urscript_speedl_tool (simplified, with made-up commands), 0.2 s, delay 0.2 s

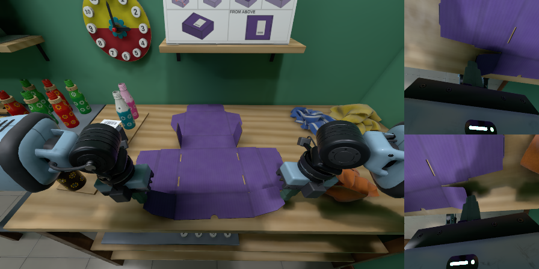R 232 420 202, -13 99 -1, 99 13 3, 0. L -164 420 193, 13 99 0, 99 -13 4, 0. Base. Head 0 43. Camera 1250, 0 68 73, 100 0 0

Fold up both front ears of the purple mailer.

right: speedl(in_tool([0.001, 0.066, -0.008, -0.37, -0.01, 0.04]), a=5)
right: rq_move(255)
left: speedl(in_tool([0.011, -0.070, -0.015, 0.43, 0.02, 0.01]), a=5)
left: rq_move(220)
set_base([0.000, 0.000, 0.00])
set_head([0.00, 0.00])
